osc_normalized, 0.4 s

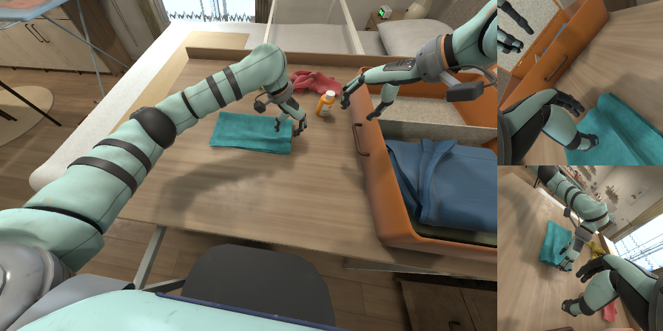R 494 -182 163, 0 1 -100, 57 82 1, 44, tips 13 11 105, 18 67 105, 3 67 105. L 533 -44 33, 1 12 -99, 3 99 12, 44, tips 13 -11 104, 18 -67 106, 4 -68 106. Base. Head 9 49. Camera 167 10 427, 50 10 -86, 15 -99 -3

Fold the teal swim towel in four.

[0.000, 0.000, 0.000, 0.000, 0.000, 0.000, -0.09, 0.000, 0.000, 0.000, 0.000, 0.000, 0.000, 0.000, 0.000, 0.000, 0.000, 0.002, -0.114, 0.000, 0.000, 0.000, -0.09, 0.000, 0.000, 0.000, 0.000, 0.000, 0.000, 0.000, 0.000, 0.000, 0.000, 0.000, 0.000, 0.000, 0.000]
